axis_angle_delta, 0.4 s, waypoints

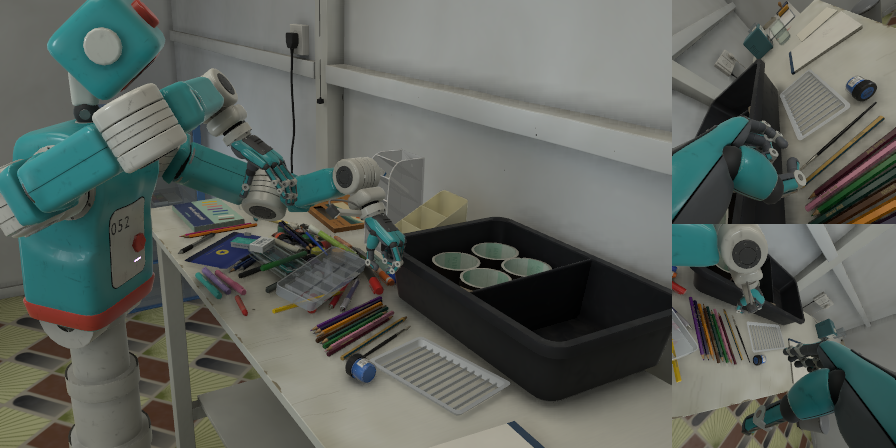R 297 48 248, 0 0 -100, 100 0 0, 63, tips 10 -8 81, 14 69 82, 3 70 83, -8 70 80, -19 69 68. L 451 136 107, -7 -16 -98, -93 37 0, 6, tips 11 -20 72, 11 -42 73, 4 -28 49, -7 -27 43, -14 -26 39. Camera 666 -821 541, -27 90 -34, 96 29 0

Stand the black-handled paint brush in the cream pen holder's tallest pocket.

right position: 0.0 0.0 0.0; rotation: 0.83 -0.55 -0.10 0.1
left position: 2.8 -1.1 -1.5; rotation: -0.71 -0.10 -0.69 0.7; gripper: 0.6; thumb: 0.0 0.1 -0.1; index: 0.0 0.0 -0.1; middle: 0.0 0.0 0.1; ring: 0.0 0.0 0.0; little: 0.0 0.0 0.0
